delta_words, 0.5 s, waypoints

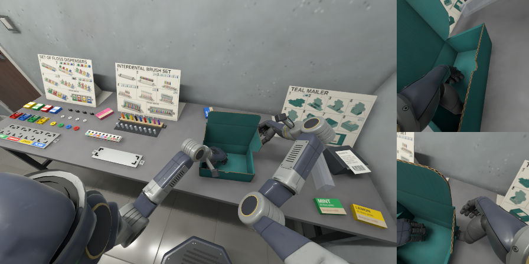R 259 512 427, -49 87 3, 13 4 99, 46, tips 11 18 124, 21 77 126, 4 80 126, -12 81 122, -27 84 109. L 86 645 361, 0 100 1, -85 1 -53, 72, tips 15 -2 124, 21 -90 125, 4 -89 125, -13 -91 121, -27 -92 108. Base. Camera 662, 0 74 67, 100 0 0

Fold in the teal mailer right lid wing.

R left 31 up 28 near 1 tipaway 3 tipleft 8 close 16t503507501i500489500m500490500r500490500l500488500 L left 1 down 14 near 1 tipnear 1 ccw 1 close 2t501494501i500500500m499494502r500500500l499499500 B500500500
